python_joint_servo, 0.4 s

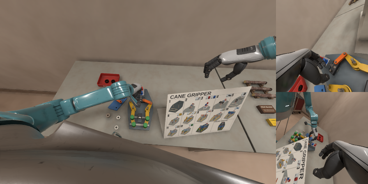R joints 86 57 -74 100 110 -70 -40, 464 -210 1112, 1 0 -100, 19 98 0, 44, tips 15 17 124, 24 76 125, 7 76 125. L joints 26 33 -54 119 10 -78 50, 412 116 884, 0 0 -100, -98 19 0, 27, tips 15 -26 124, 24 -68 126, 6 -68 126. Torso joints 383. Base. Head 16 57. Camera 112 19 1425, 52 15 -84, 27 -96 0
right.servo_j([1.493, 0.991, -1.287, 1.738, 1.912, -1.219, -0.690])
right.gripper.move(0.044)
right.move_thumb(0.015, 0.017, 0.124)
right.move_index(0.024, 0.076, 0.125)
right.move_middle(0.007, 0.076, 0.125)
left.servo_j([0.460, 0.575, -0.941, 2.070, 0.170, -1.357, 0.875])
left.gripper.move(0.027)
left.move_thumb(0.015, -0.026, 0.124)
left.move_index(0.024, -0.068, 0.126)
left.move_middle(0.006, -0.068, 0.126)
torso.move(0.383)
base.move(0.000, 0.000, 0.000)
head.move(0.278, 1.001)

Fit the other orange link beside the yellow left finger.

right.servo_j([1.494, 0.990, -1.287, 1.737, 1.912, -1.220, -0.690])
right.move_middle(0.007, 0.077, 0.125)
left.servo_j([0.334, 0.915, -0.866, 2.056, 0.332, -0.971, 0.773])
left.move_thumb(0.015, -0.025, 0.124)
left.move_index(0.024, -0.069, 0.126)
